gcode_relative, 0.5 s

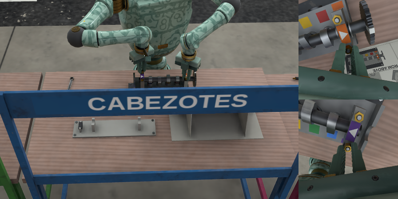R 370 -202 145, -3 1 -100, 22 -98 -1, 13. L 491 -19 144, 0 0 -100, 75 66 0, 12. Base. Camera 1720 -679 1359, -66 25 -70, 35 94 1

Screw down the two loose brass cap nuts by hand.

T1 G91 G1 X-0.3 Y-0.2 Z-0.1 A-0.8 B-0.2 C-62.5 S9.2
T2 G91 G1 X-0.3 Y0.2 Z-0.2 A0.0 B-0.2 C-62.4 S9.2
